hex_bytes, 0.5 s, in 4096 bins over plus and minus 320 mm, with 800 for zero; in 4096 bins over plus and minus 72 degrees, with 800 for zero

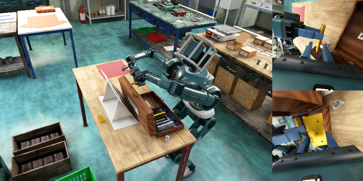R 33 922 1401, 31 70 -64, -30 71 64, 53. L 19 889 1356, -31 70 65, 29 71 -63, 35. Base. Camera 1066, 1 58 81, 100 -2 0

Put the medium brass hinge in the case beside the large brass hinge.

8008008008008008009B78018028AC800800800FFF800800800
